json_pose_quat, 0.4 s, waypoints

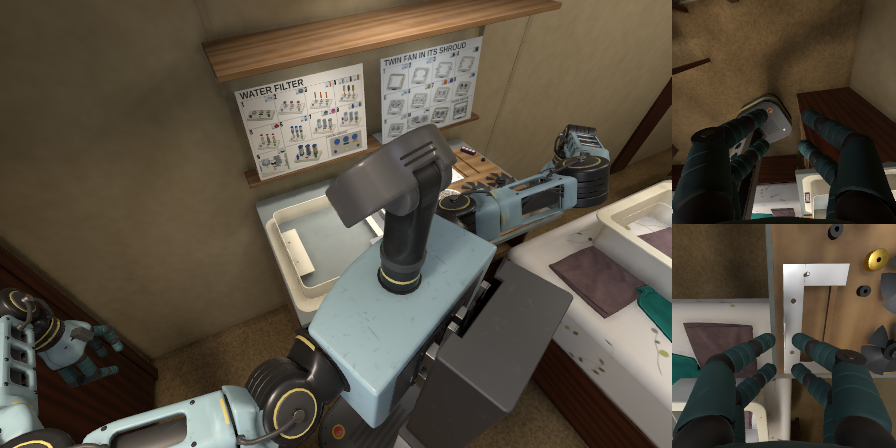R -4 -756 104, 0 0 -100, 93 -37 0, 15, tips 19 -16 131, 19 16 131, -19 16 131, -19 -16 131. L 455 443 179, -9 -15 -98, 86 -50 0, 33, tips 19 25 131, 19 -24 131, -19 -24 131, -19 24 131. Base. Camera -98 257 828, 52 -47 -72, -71 -70 -6
{"right": {"position": [-0.004, -0.756, 0.104], "rotation": [0.002, 0.827, 0.563, -0.001], "gripper": 0.015, "thumb": [0.019, -0.016, 0.131], "index": [0.019, 0.016, 0.131], "middle": [-0.019, 0.016, 0.131], "ring": [-0.019, -0.016, 0.131]}, "left": {"position": [0.455, 0.443, 0.179], "rotation": [0.045, 0.864, 0.496, -0.075], "gripper": 0.033, "thumb": [0.019, 0.025, 0.131], "index": [0.019, -0.024, 0.131], "middle": [-0.019, -0.024, 0.131], "ring": [-0.019, 0.024, 0.131]}, "base": [0.000, 0.000, 0.000]}

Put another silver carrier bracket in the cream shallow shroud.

{"right": {"position": [-0.001, -0.755, 0.076], "gripper": 0.016, "index": [0.019, 0.015, 0.130], "middle": [-0.019, 0.015, 0.131]}, "left": {"rotation": [0.046, 0.864, 0.496, -0.076]}}
